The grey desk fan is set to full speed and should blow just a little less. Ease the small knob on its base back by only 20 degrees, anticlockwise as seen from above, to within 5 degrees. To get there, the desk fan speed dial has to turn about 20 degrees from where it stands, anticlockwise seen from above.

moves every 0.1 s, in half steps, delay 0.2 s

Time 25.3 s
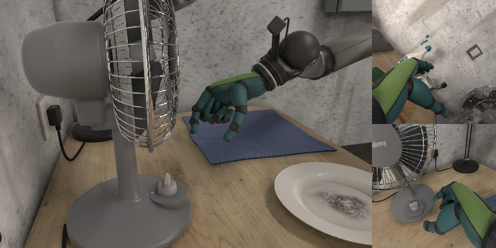C522 R512551370463574443416500554035t515512624i515581625m506543574r490540566l478539560e594535455 L550529281418497557557507582096t515512623i521394624m504394625r487393622l472396602e680570280

hold
hold
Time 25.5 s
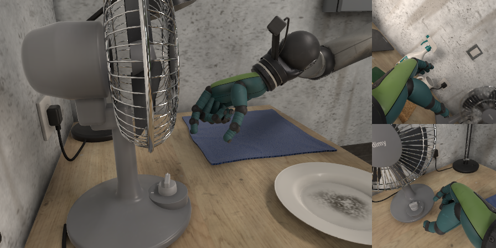C522 R512551370463574443416500554035t515512624i515581625m506543574r490540566l478539560e594535455 L550529281418497557557507582096t515512623i521394624m504394625r487393622l472396602e680570280

done
